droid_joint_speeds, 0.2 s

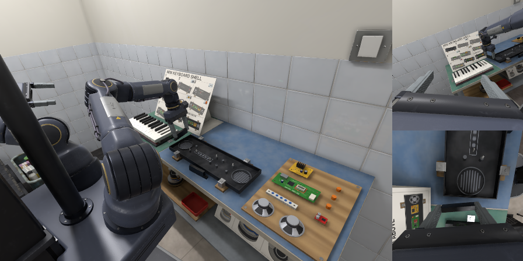R joints -64 92 -79 72 -122 -77 94, 510 30 48, -2 -17 -98, -99 10 0, 75. L joints -21 -53 -74 105 17 71 59, 216 486 296, 87 -44 -22, -49 -78 -38, 110. Torso joints 528. Base. Camera -137 -533 546, 70 51 -51, 54 -84 -10

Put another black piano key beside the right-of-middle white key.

[-0.15, -0.19, 0.08, 0.08, -0.18, 0.16, -1.06, 0.40, 0.00, 0.00, 0.00, 0.00, 0.00, 0.00, 0.00, 0.00, 0.000, 0.000, 0.000, 0.00]
